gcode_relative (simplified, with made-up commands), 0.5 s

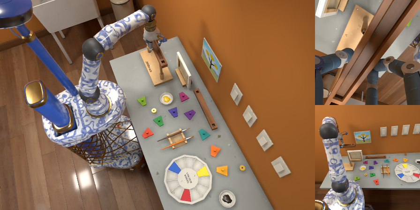R 486 116 1153, 0 0 -100, -100 1 0, 26, tips 0 -32 146, 7 14 140, -7 14 140. Base. Camera 261 -770 2285, 9 42 -90, 93 -36 -8

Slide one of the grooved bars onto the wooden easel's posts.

G91 G1 X10.2 Y74.5 Z-22.7 A-0.5 B-2.7 C0.0 S11.2
